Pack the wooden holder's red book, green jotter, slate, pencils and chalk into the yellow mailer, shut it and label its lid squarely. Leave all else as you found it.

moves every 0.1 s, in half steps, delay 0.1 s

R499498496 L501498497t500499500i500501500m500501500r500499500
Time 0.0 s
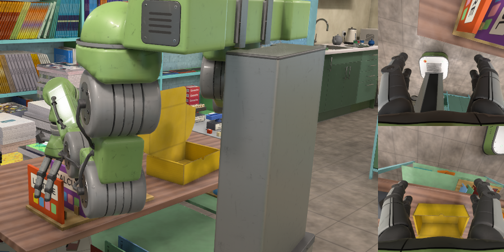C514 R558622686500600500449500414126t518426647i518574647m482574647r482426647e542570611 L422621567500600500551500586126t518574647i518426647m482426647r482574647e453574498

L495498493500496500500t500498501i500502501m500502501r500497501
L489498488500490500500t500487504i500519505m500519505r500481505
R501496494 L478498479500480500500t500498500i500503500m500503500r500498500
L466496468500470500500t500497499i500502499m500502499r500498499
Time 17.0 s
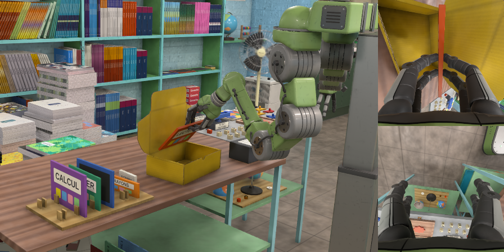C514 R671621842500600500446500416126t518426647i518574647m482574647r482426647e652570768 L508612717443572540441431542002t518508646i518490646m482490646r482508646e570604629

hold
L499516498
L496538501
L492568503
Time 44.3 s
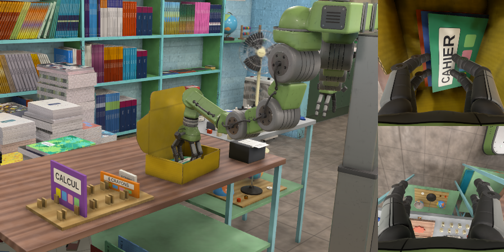C514 R671621842500600500446500416126t518426647i518574647m482574647r482426647e652570768 L504650722492599506419490558040t518528647i518472646m482472646r482528646e551594653

L501488494500494500500
L503476491501488502500t500497500i500502500m500503500r500498500
L496460483499478503500t500495500i500505500m500505500r500495500
L487452475499470503500t500495500
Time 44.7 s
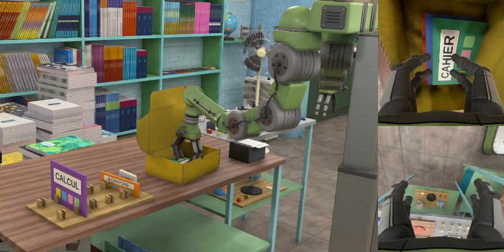C514 R671622842500600500446500416126t518426647i518574647m482574647r482426647e652570768 L504648721490599506416489553038t518527647i518473646m482473646r482527646e551594652

L470448457499460506500t500495500i500505500m500505500r500495500
L456452443499454506500t500495500i500505500m500505500r500495500
L442458430499450506500t500499500i500502500m500501500r500498500
L432464423499448506500t500495498i500507498m500507498r500493498
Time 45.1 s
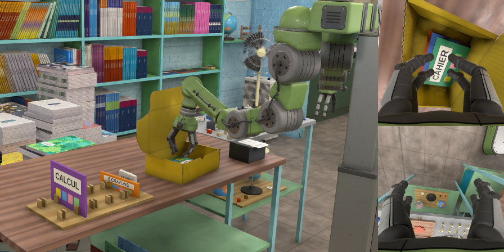C514 R671622842500600500446500416126t518426647i518574647m482574647r482426647e652570768 L497637712486599502405486527025t518520647i518479646m482479646r482521646e550593649

L429472418499448506500t500499500i500502500m500502500r500498500
L426472420499450506500t500495498i500507498m500507498r500493498
L427480419499450506500t500490497i500514495m500515495r500486495
L427486419499450506500t500501501i500499501m500499501r500501501
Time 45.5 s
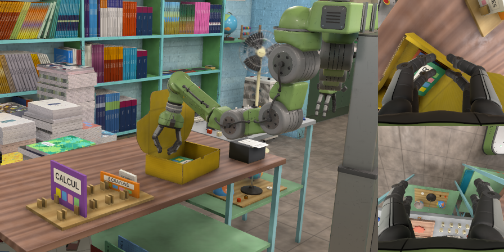C514 R671621842500600500446500416126t518426647i518574647m482574647r482426647e652570768 L482632695483598496402482492017t518517645i518484645m482484645r482516645e546591645

L427498419499450506500
L426504417497450507500
L428510416497450507500
L430510417499450506500
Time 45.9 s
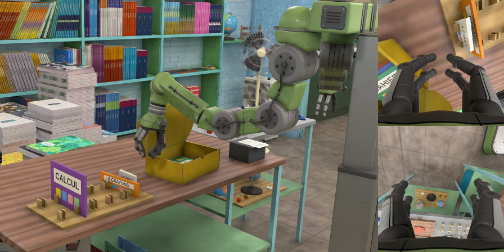C514 R671621842500600500446500416126t518426647i518574647m482574647r482426647e652570768 L467632679481598489412478458020t518518647i518482646m482482646r482518646e539591641

L437508427499456506500m500499500
L447506437499462506500
L464504455499474506500
L477502470501482504500
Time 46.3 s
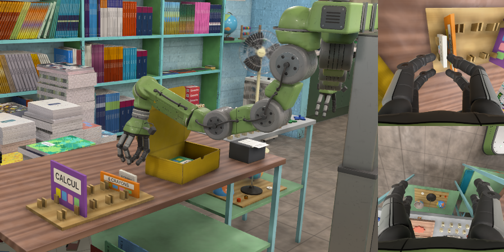C514 R671621842500600500446500416126t518426647i518574647m482574647r482426647e652570768 L455634664483597483429476434021t518519647i518482647m482481647r482518647e531590638

L489500484
hold
hold
hold
L502510499
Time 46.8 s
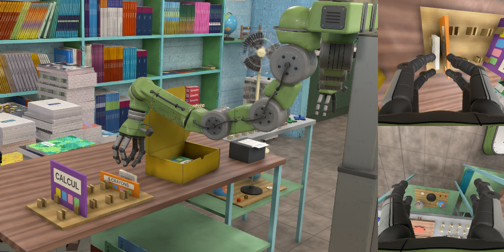C514 R671621842500600500446500416126t518426647i518574647m482574647r482426647e652570768 L453634662482597482433475430021t518519647i518482647m482481647r482518647e530590636

L502524499502500499500
L501540497
L501546497502500499500
L501540497
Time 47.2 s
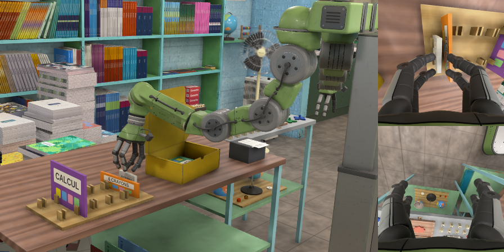C514 R671621842500600500446500416126t518426647i518574647m482574647r482426647e652570768 L453640662483597483433476430021t518519647i518482647m482481647r482518647e530591636

L501524497
L501510497
hold
hold
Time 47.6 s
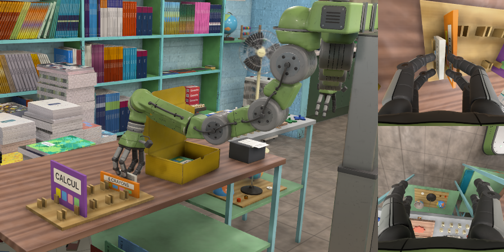C514 R671621842500600500446500416126t518426647i518574647m482574647r482426647e652570768 L452644662483597483433476430021t518519647i518482647m482481647r482518647e530593636

Lt500497500i500503500m500503500r500497500
Lt500495500i500505500m500505500r500495500
Lt500495500
Lt500495500i500505500m500505500r500495500
Lt500495500i500505500m500505500r500495500
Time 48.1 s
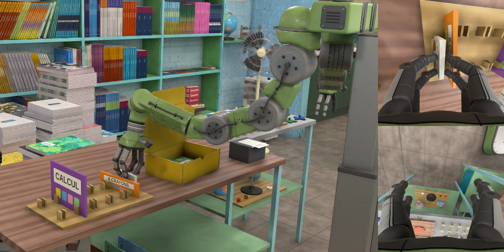C514 R671621842500600500446500416126t518426647i518574647m482574647r482426647e652570768 L452644662483597483433476430012t518514647i518486647m482485647r482514647e530593636

Lt500495500i500505500m500505500r500495500
Lt500498499i500502499m500502499r500498499
Lt500495498i500507497m500507497r500493497
Lt500492495i500512494m500512494r500489494
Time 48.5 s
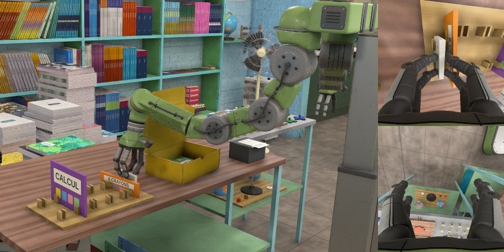C514 R671621842500600500446500416126t518426647i518574647m482574647r482426647e652570768 L453644662483597483433476430009t518512647i518487647m482487647r482512647e530593636

L501500497t500490496i500515494m500514494r500487494
Lt500491496i500514494
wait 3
L501486497
L501470497
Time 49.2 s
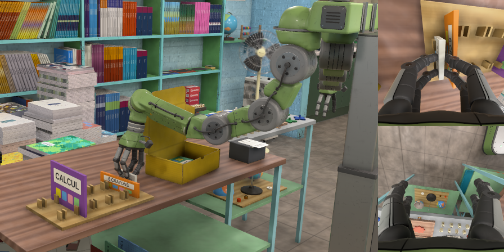C514 R671621842500600500446500416126t518426647i518574647m482574647r482426647e652570768 L453644662483597483433476430006t518511646i518488646m482488646r482511646e530593636

L502446499
L504430499500502500500
L510420508499508503500
L518426519499514506500
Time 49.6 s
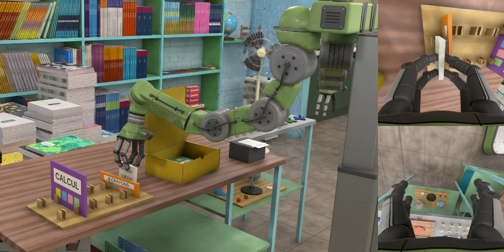C514 R671621842500600500446500416126t518426647i518574647m482574647r482426647e652570768 L453635662483597483432476430006t518511646i518488646m482488646r482511646e530590636

Re500498500 L530444533498522508500e527484511
L540462543498528511500
L547476550497534514500
L549482554499536516500
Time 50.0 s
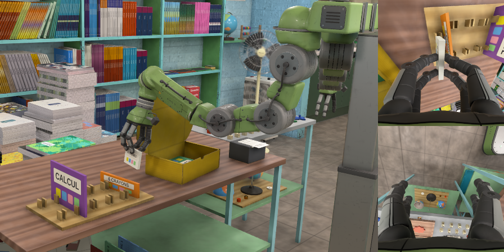C514 R671621842500600500446500416126t518426647i518574647m482574647r482426647e652570768 L458623669475596485425471441006t518511646i518488646m482488646r482511646e535588638

L549486554499538516500
L549486554500538514500
L549488554499538513500
L550488555499536516500
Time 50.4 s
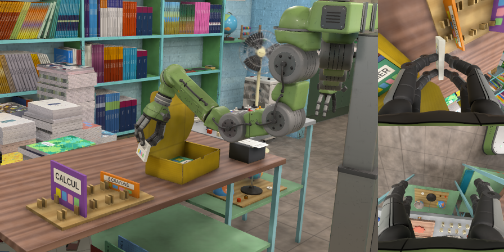C514 R671621842500600500446500416126t518426647i518574647m482574647r482426647e652570768 L467620681461592493416462463006t518511646i518488646m482488646r482511646e545593638

L550492555499538516500
L549494554499538516500
L547500555500538514500
L547506555500536514500
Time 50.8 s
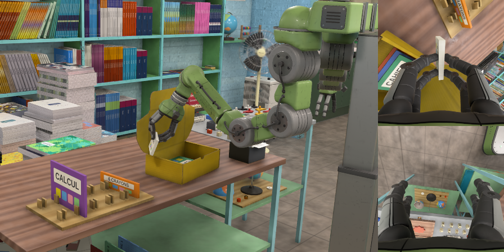C514 R671622842500600500446500416126t518426647i518574647m482574647r482426647e652570768 L477618693451587503413452486006t518511646i518488646m482488646r482511646e554597638

L549512554499538516500
L548514552499538516500
L549514554500538514500
L549514554500538514500
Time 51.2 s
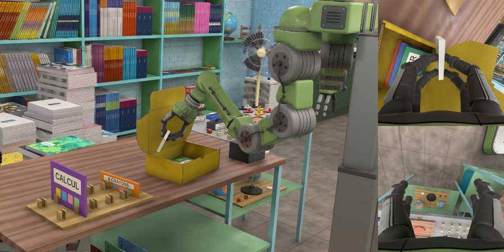C514 R671621842500600500446500416126t518426647i518574647m482574647r482426647e652570768 L487620705445582516419443510006t518511646i518488646m482488646r482511646e560601636

L548514552499538516500
L545514551499538516500
L542512546500534514500
L536510541501528512500
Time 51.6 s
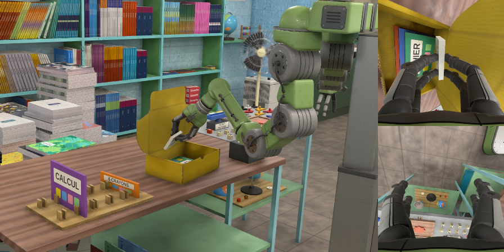C514 R671621842500600500446500416126t518426647i518574647m482574647r482426647e652570768 L496623717442576530431435531006t518511646i518488646m482488646r482511646e565604635

L528508530501522509500
L517504517501514504500
L509500506501508502500
hold
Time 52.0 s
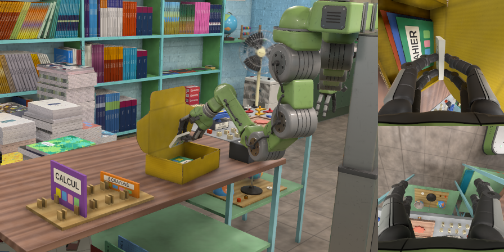C514 R671621842500600500446500416126t518426647i518574647m482574647r482426647e652570768 L502625724443572539441431541006t518511646i518488646m482488646r482511646e568606634

hold
hold
Li500514494r500489496
L497504499
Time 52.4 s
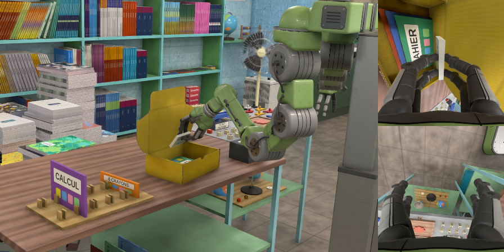C514 R671621842500600500446500416126t518426647i518574647m482574647r482426647e652570768 L502625725443572540441431542006t518511646i518488646m482488646r482511646e568606633

L492514506
L484534511
L479554515
L479566512
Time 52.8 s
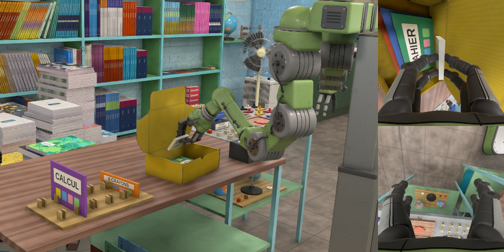C514 R671621842500600500446500416126t518426647i518574647m482574647r482426647e652570768 L500630727443572540441431542006t518511646i518488646m482488646r482511646e567607634

L484562511
L489548505
L494530502
L497514499t500496498i500507497m500506497r500494498
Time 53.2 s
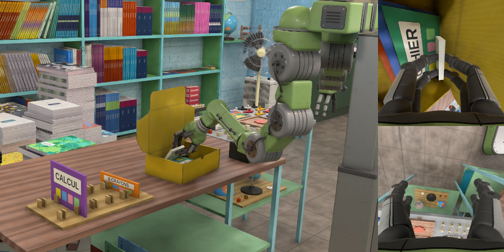C514 R671622842500600500446500416126t518426647i518574647m482574647r482426647e652570768 L496642729443572540441431542006t518511646i518488646m482488646r482511646e566608635

Lt500501500i500501500m500501500r500499500
Li500499500m500499500r500501500
L501498497t500501500i500498500m500499500r500502500
Lt500502500i500498500m500498500r500502500
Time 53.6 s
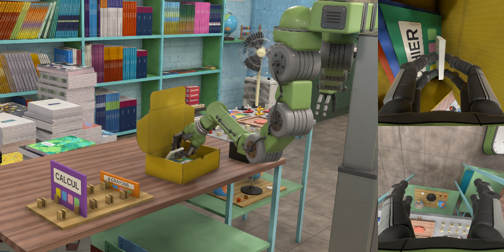C514 R671621842500600500446500416126t518426647i518574647m482574647r482426647e652570768 L496643729443572540441431542009t518512647i518487647m482487647r482512647e566609635

hold
hold
hold
Lt500502500i500497500m500498500r500503500
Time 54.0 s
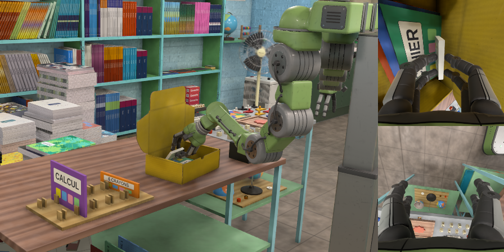C514 R671621842500600500446500416126t518426647i518574647m482574647r482426647e652570768 L496643729443572540441431542013t518514647i518485647m482485647r482514647e566609635

L501500497498500497500
L501502497495500493500t500505500i500495500m500496500r500505500
L501504497493500490500m500496500r500504500
L501506497492500488500t500505500i500496500m500496500r500504500
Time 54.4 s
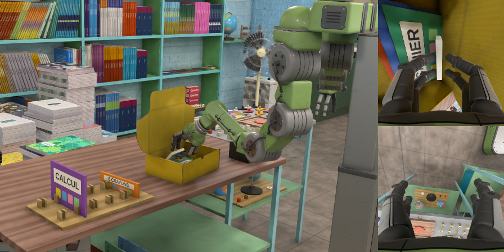C514 R671621842500600500446500416126t518426647i518574647m482574647r482426647e652570768 L496643729446574539439433543020t518518647i518482647m482483647r482517647e565608636

L501504497492500488500t500504500i500496500m500496500r500505500
L499504498492500488500t500504500i500496500m500496500r500505500
L499506498491500487500t500504500i500496500m500495500r500505500
L499502498491500487500t500504500i500496500m500496500r500504500
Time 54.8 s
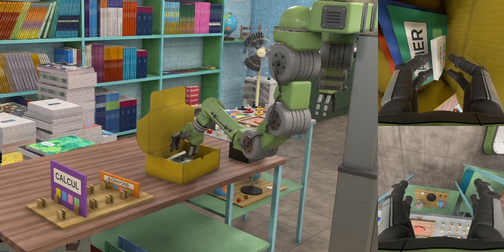C514 R671621842500600500446500416126t518426647i518574647m482574647r482426647e652570768 L496645729452581534434441547030t518523647i518477647m482478647r482523647e563606639

L499502498491500487500t500505500i500496500m500495500r500505500
L501500497492500488500t500504500i500496500m500496500r500504500
L501498497492500488500t500505500i500496500m500495500r500505500
L502496496493500490500t500503500
